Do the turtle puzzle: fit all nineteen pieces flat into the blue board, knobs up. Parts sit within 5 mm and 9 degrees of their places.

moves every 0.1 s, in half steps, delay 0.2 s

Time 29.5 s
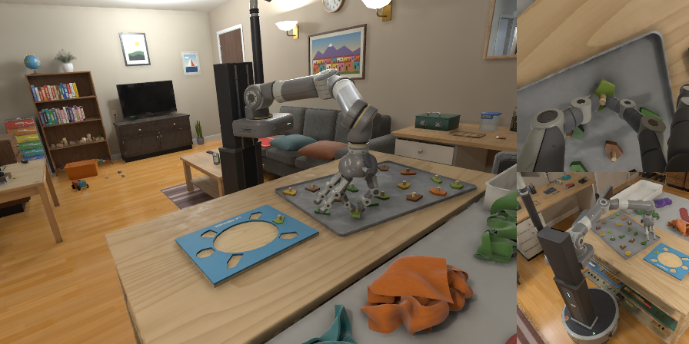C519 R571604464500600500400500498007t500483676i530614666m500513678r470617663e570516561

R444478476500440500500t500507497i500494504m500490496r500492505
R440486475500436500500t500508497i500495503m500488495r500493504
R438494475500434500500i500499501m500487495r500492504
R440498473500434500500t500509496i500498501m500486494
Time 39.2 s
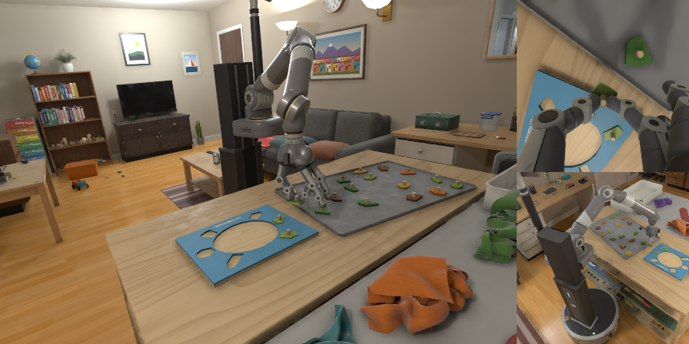C519 R521596471500600500586500449007t500484675i530596676m500514678r470599675e542477556

R370498458498482500500
R370500458500482502500
R370502458500480500500
R372504458498480500500
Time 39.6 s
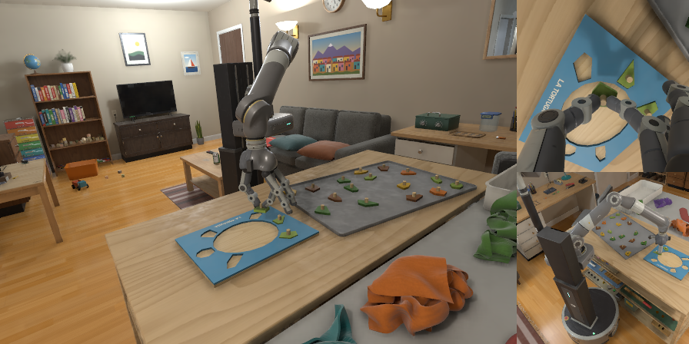C519 R492596462500600500593500463007t500484675i530596676m500514678r470599675e525481545

R376506460498482500500
R389510465498482500500e419554468
R416516473498486500500
R446518482498492500500
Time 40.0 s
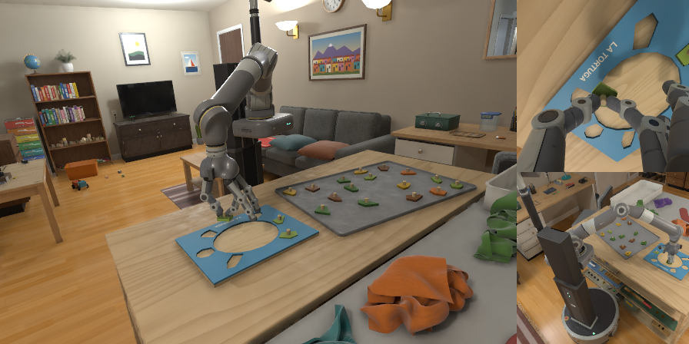C519 R464597452500600501597500478007t500484675i530595676m500514678r470599675e504490537

R475510492
hold
hold
hold
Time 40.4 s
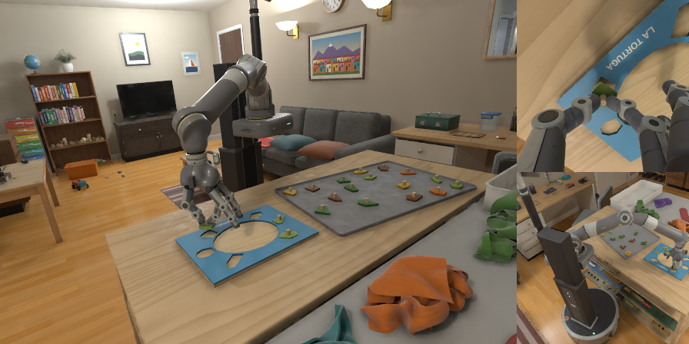C519 R454600449500600500599500483007t500484675i530595676m500514678r470599675e494499533

R500514500
R502526500
R502526500
R500520502500498500500
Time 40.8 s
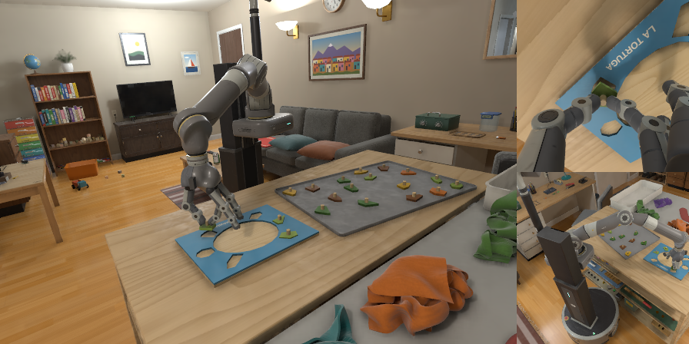C519 R454602449500600500599500483007t500484675i530595676m500514678r470599675e494499533

R500516502
R500514500
R502510500
R500508500
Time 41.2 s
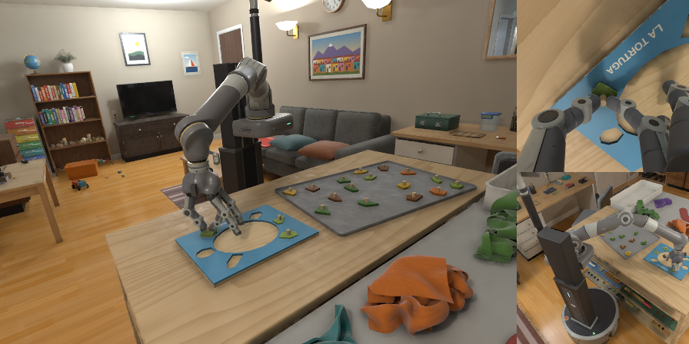C519 R454607449500600500599500484007t500484675i530595676m500514678r470599675e494502533

hold
R500502500
hold
hold
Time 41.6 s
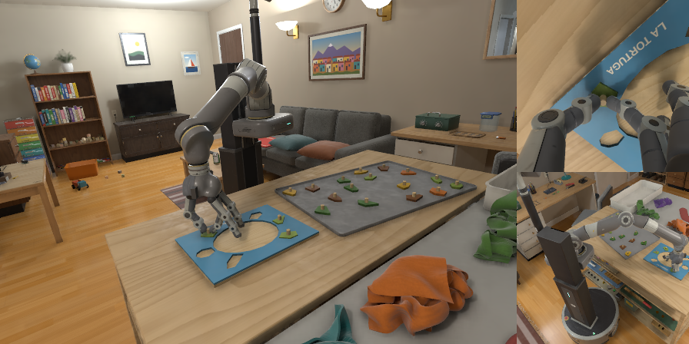C519 R454608449500600500599500484007t500484675i530595676m500514678r470599675e493503532

hold
Rt500507498i500499500m500489496r500499500
Rt500502499m500496499
Rt500499500i500501500m500501500r500501500
Rt500498500i500501500m500502500r500501500
Rt500498500m500502500
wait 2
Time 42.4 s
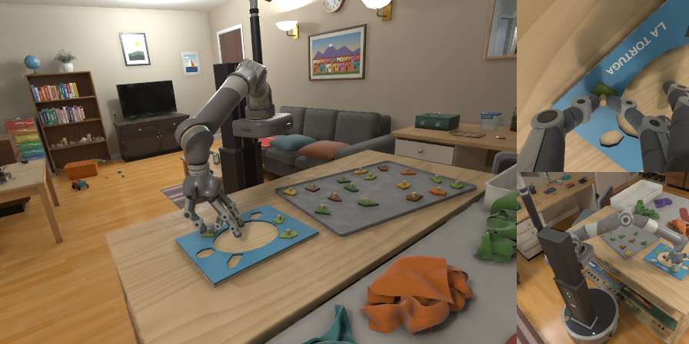C519 R454608449500600500599500484011t500482676i530596676m500517678r470600675e493503532

Rt500499500
R500498500t500496500m500503500
R500482500
R504466502i500508496r500507496
R517456513i500517490r500514492
R536452523i500520487r500518488
R565458539i500516489r500516488e562432527
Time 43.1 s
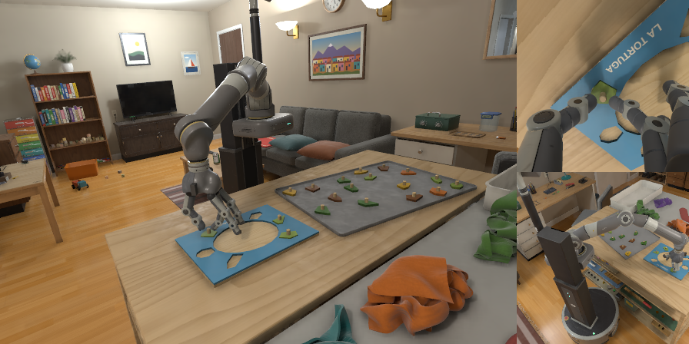C519 R454605449500600500599500484018t500478676i530597675m500520678r470601674e494500533

R591468555i500512491
R605478564i500508494r500507494
R612486567i500506495r500504496
R612494569r500503497
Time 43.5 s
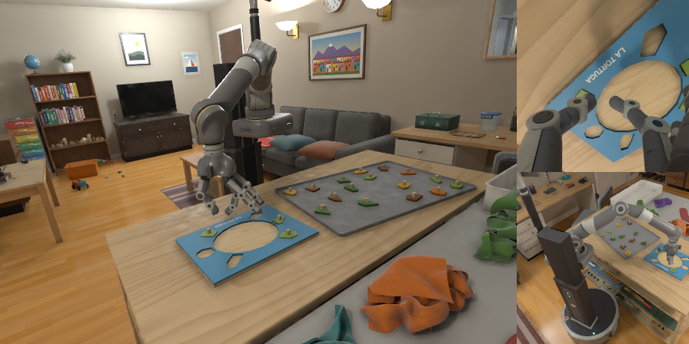C519 R468596458500600499599500484019t500478676i530618662m500520678r470620661e506485539

R614498569e572454552
R616500571e573462554
R614500571
R612500569
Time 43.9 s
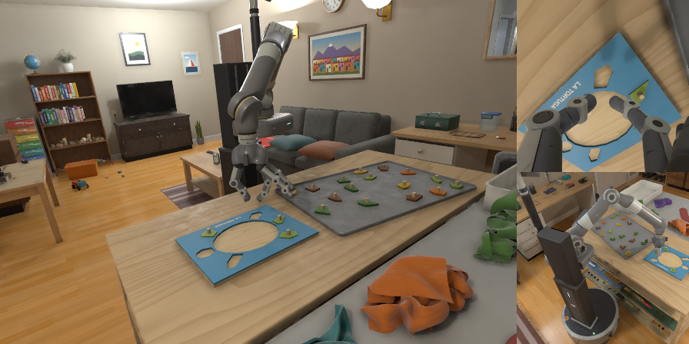C519 R493594473500600499599500484019t500478676i530624657m500520678r470624657e522471551

R614500569
R614500569e555476558
R614500569e555480558
R612500567e549484558
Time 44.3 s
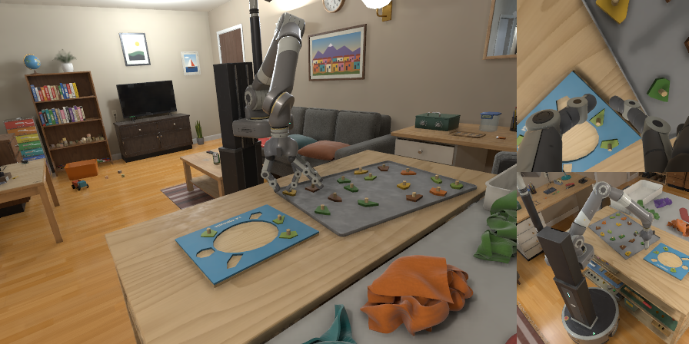C519 R518594488500600499599500484019t500478676i530624657m500520678r470624657e535463564

R612500567
R612500569
R614500569
R614500569e543498559
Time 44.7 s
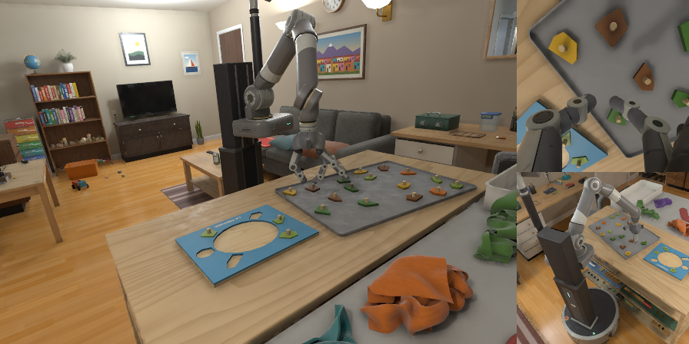C519 R543594503500600499599500484019t500478676i530624657m500520678r470624657e546459578

R612500569e543502559
R612500569e539504555
R612500569500498500500e538506553
R612502569e538510551
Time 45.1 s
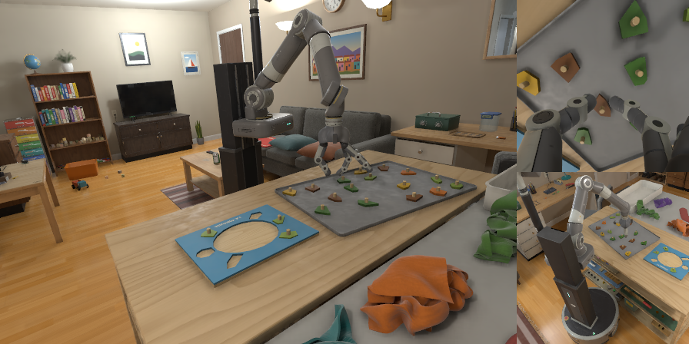C519 R569594519500600500599500483019t500478676i530624657m500520678r470624657e555458591

R612504569e536516549
R608508566e536520543
R597512558e535524537
R574516544e528522526
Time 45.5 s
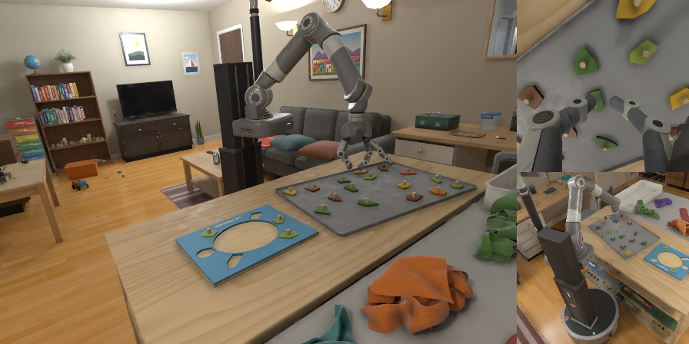C519 R594594534499600500599500484019t500478676i530624657m500520678r470624657e564461603

R546516528e519518515
R521510512
hold
hold
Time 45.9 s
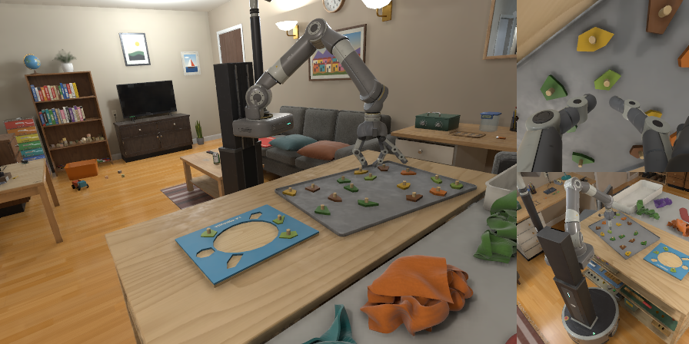C519 R611598545499600500599501484019t500478676i530624657m500520678r470624657e571466610

hold
R500520506
R503542512
R503544510
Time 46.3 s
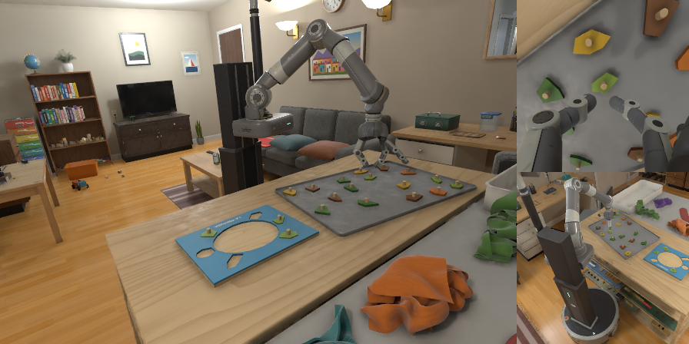C519 R611598545500600500599500484019t500478676i530624657m500520678r470624657e571466610

R500534504m500499500
R500522500
R500516500t500504500m500495500
R500510502t500505500m500494500
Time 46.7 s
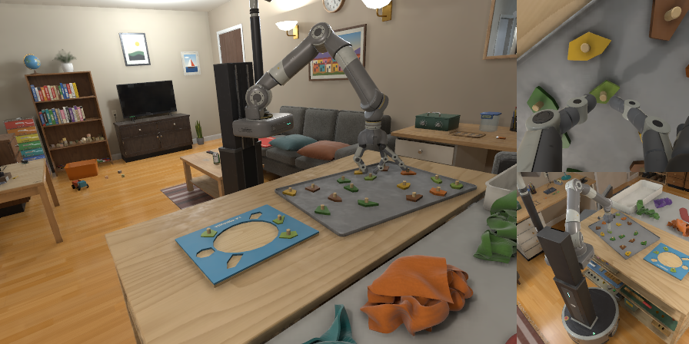C519 R612607547500600500599500484019t500478676i530624657m500520678r470624657e574470608

R500504500m500494500
Rt500505500m500494499
Rt500501500m500498499
Rt500504498i500498502m500493497r500498502
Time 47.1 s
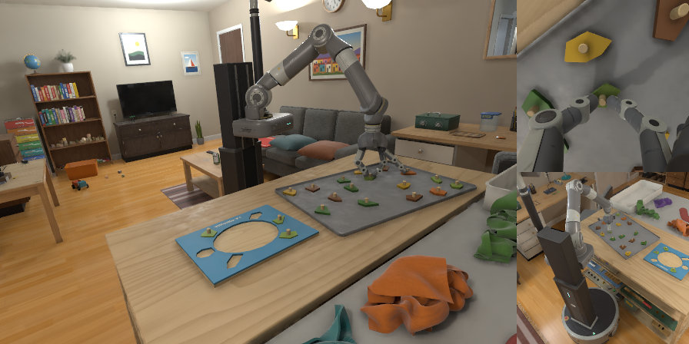C519 R612609547500600500599500484010t500482676i530624657m500515679r470624657e575471607

Rt500507497i500494505m500488495r500494505
R500498500t500509496i500493506m500484493r500493506
R500486500i500492506r500492506
R496474498500502500500t500509497i500492506r500492506
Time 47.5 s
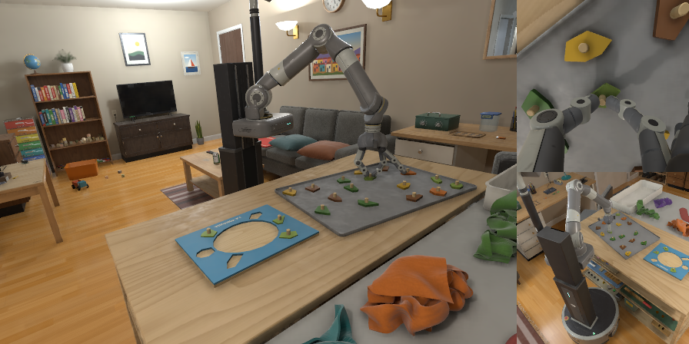C519 R612609547500600500599500484007t500483676i530621660m500513678r470621660e575471607

R481462489500510500500i500492506r500492506
R462456479500522500500i500492505r500492505
R435460461502540500500i500492505r500492505e480476498
R409470447502556500500i500492505r500492505e481482489
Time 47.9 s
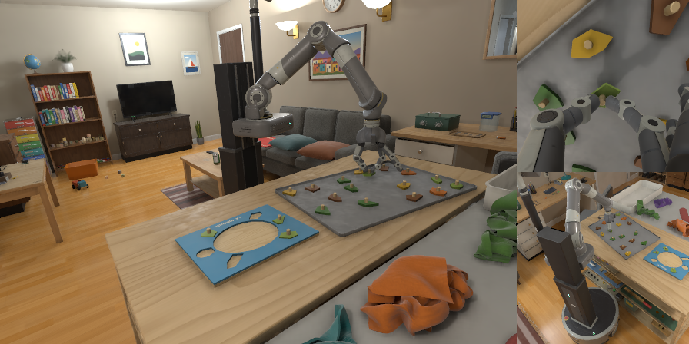C519 R609603545500600499598500479007t500483676i530611667m500513678r470611667e572468608

R393482436500564502500i500492505r500492505e482488477
R384488433500568502500i500492504r500492504e485494469
R384494431500570500500i500494503r500493503e489502463
R384498431500570500500e493510456
